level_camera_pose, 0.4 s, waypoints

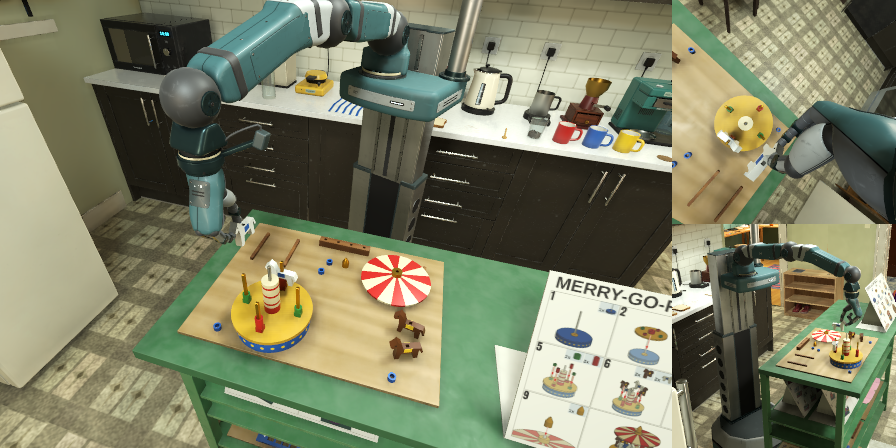R -165 390 493, 14 82 56, -22 58 -79, 8, tips 16 30 124, 16 60 125, 7 45 63. Base. Camera 1543, 3 60 80, 100 -5 0
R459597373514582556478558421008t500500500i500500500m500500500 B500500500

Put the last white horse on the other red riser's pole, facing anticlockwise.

R468596365476582552528557423000t501512497i501489496
